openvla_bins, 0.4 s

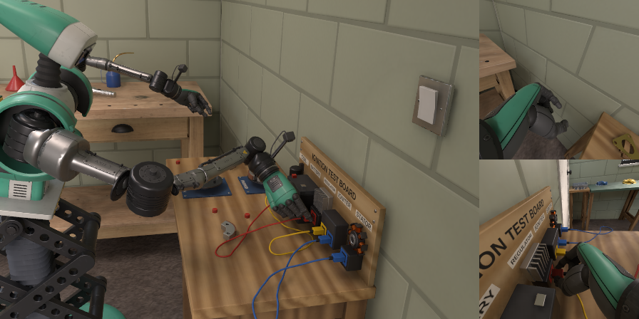R 176 142 1155, 63 70 32, 6 36 -93, 2, tips 9 36 122, 15 62 127, 7 45 63, -10 43 56, -22 42 50. L -126 -179 1721, 65 76 6, -31 33 -89, 15, tips 14 -26 124, 15 -68 125, 7 -43 74, -10 -41 66, -22 -39 60. Base. Camera 598, 3 -93 -36

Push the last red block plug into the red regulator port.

128 131 129 129 136 109 0 128 128 128 128 128 128 128 128 128 128 128 128 128 128 128 128 128 128 128 128 128 40 128 128 128 128 128 128 128 128 128 128 128 128 128 128 128 128 128 128
